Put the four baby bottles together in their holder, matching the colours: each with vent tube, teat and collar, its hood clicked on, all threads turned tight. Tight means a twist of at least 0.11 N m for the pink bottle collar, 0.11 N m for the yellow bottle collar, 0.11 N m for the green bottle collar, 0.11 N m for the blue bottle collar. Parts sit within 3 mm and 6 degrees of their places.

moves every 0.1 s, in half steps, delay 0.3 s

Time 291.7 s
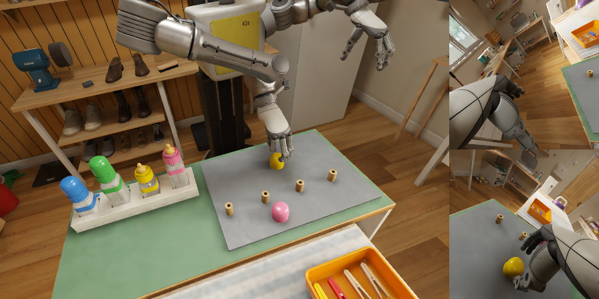C542 R531626389500600500531500405057t513514634i525587635m507587635r489543571e450531395 L603581439500600500432500574103t509510633i525388635m507387635r489387631e647544523

R496542501t501509500i500492500m500492500
R498538500t502510500i500490500
R498526500t501503500i500495500m500495500
R498512502t500498500i500501500m500499500
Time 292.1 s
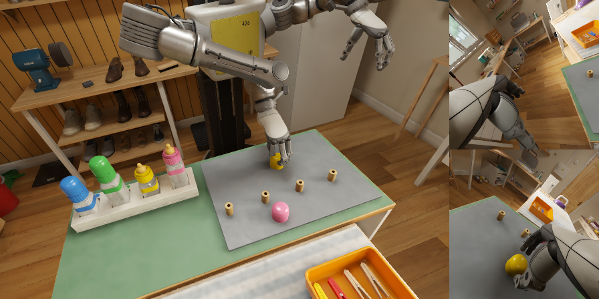C542 R531632389500600500531500405050t513518634i525584635m507584635r489543571e451534395 L603581439500600500432500574103t509510633i525388635m507387635r489387631e647544523

Rt500503499i500499499m500499499r500500499
Rt501509498i500497499m500498499r500500497
Rt501511498i500495499m500495498
R496496501t500509499m500495499r500500497
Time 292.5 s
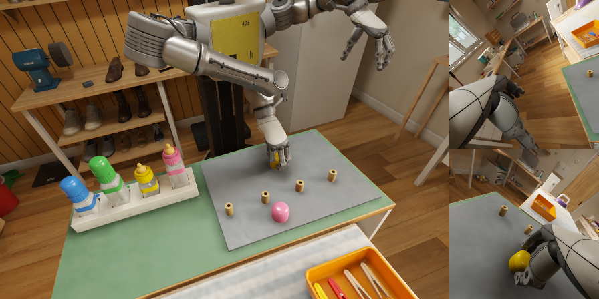C542 R531637389500600500531500405041t514522634i526580635m507579635r489543571e452538394 L603581439500600500433500574103t509510633i525388635m507387635r489387631e647544523

R496484501t500508499i499494500m500494499r500500497
R492468499498500500500t500509499r500500497
R471450496498504500500t500510498i499494499r500500497
R448436491496510503500t500509499r500501497
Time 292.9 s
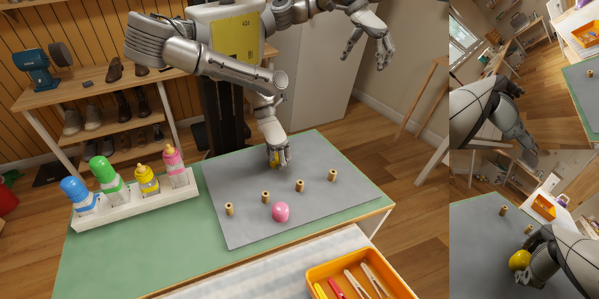C542 R531636388500600500531500405038t514524634i526578635m507578635r489543567e452538394 L603581439500600500432500574103t509510633i525388635m507387635r489387631e647544523

R429428485494514503500t500508499i500496499m500496499r500501497e434450519
R417432483494516503500t500509498i500495499e426452524
R411438481494516503500t500511498m500496499r500501498e419460527
R411440481494516503500t500511498m500495499e419464531
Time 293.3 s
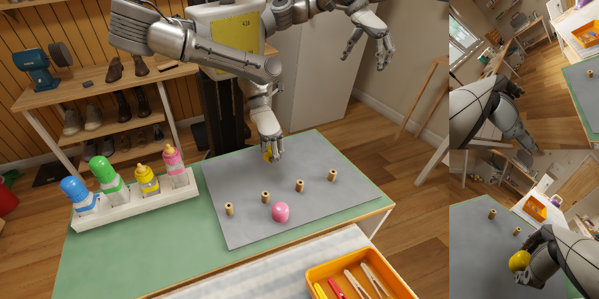C542 R524625387499600498526498404037t514524634i525577635m507577635r489544563e445532395 L603581439500600500433500574103t509510633i525388635m507387635r489387631e647544523

R411440479494518501500t500511498r500501499
R409438480494518501500t500511498r500502499
R409440480494518503500t500511498
R411440479494516503500t500511498
